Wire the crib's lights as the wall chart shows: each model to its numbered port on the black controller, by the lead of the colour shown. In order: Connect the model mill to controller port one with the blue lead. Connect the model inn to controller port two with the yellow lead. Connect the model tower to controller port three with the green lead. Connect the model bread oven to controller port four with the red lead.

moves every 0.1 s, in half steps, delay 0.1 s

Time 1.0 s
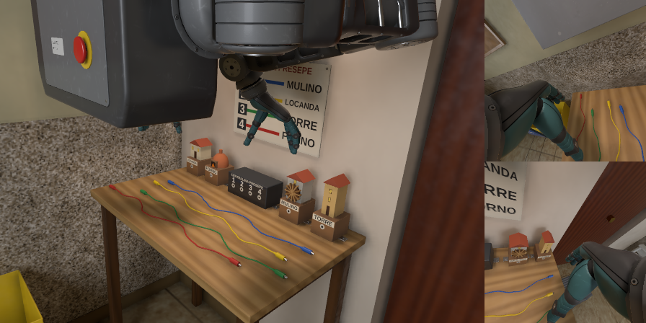C518 R522555468493600506600507501096t515488623i521606624m504606625r487607622e569480411 L441562523503599510596500473096t515512623i521394624m504394625r487393622e396460523

hold
Lm500502500
Li498500500m500519499r500511501
Li496500500m500544485r500542494
Li495500500m502554462r502563467
Lm502540457r503550448
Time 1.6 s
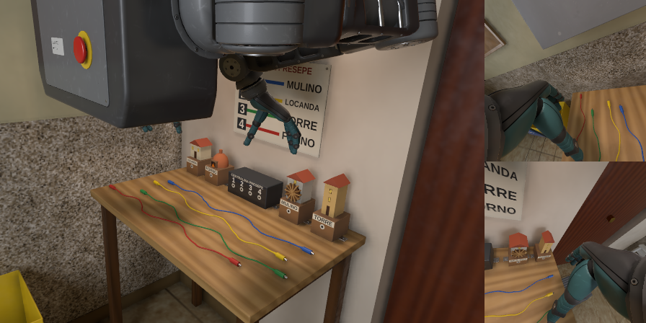C518 R522555468493600507600507501096t515488623i521606624m504606625r487607622e569480411 L441562523503599510596500473085t515512623i518395624m504429617r487424620e396460523

Li498500500m502517470r502522457
Lr501502478
Lm500501494r500500492
Lm500500495r500500496
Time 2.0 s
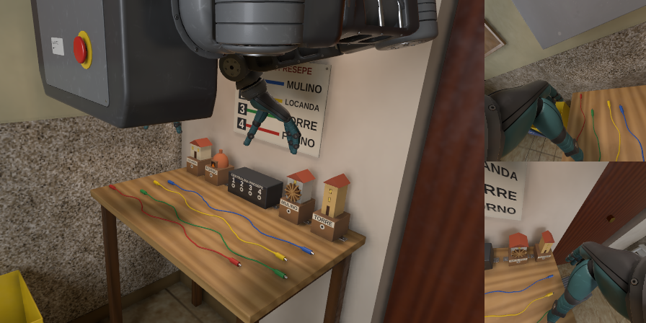C518 R522555468493600507600507501096t515488623i521606624m504606625r487607622e569480411 L441562523503599510596500473072t515512623i515395624m506457578r490460569e396460523

Rm500498500 Lr500500498
Ri498500500m500481499r500489501
Ri496500500m500456485r500458494
Ri495500500m502445462r502437467
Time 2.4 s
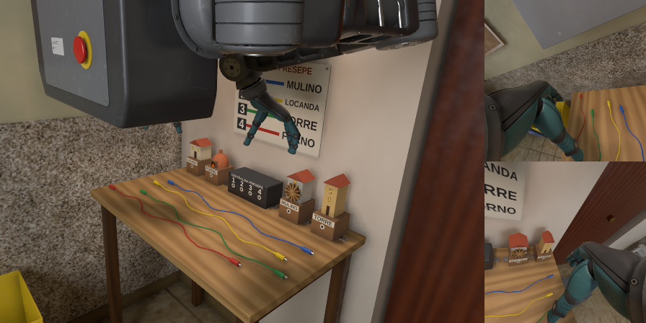C518 R522555468493600507600507501096t515488623i520606624m504593625r487599622e569480411 L441562523503599510596500473072t515512623i515394624m506457574r490460566e396460523

Rm502460457r503450448
Ri498500500m502483470r502479458
Rr501497480
Rm500499494r500499493
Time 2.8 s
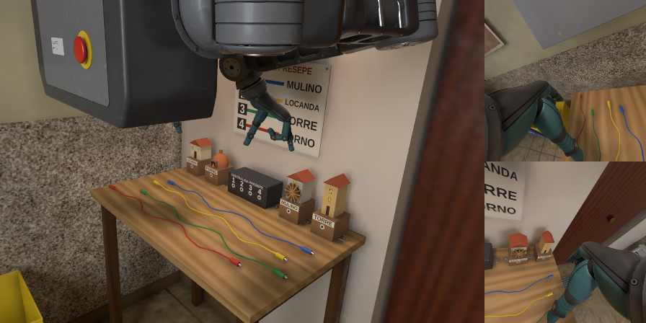C518 R522555468493600507600507501071t515488623i516605624m506543580r490540572e569480411 L441562523503599510596500473072t515512623i515394624m506457574r490460566e396460523

Rt500501500i500499500m500500495r500500495 Lt500499500i500501500
R513506502499498502500t500512501i500489501 L503506504498494495500t500488501i500511501
R532516503500494504500t500515501i500487501 L505516507496486489500t500488501i500513501
R557528502501488507500t500513499i500485495 L510528512492476480500t500487499i500515495
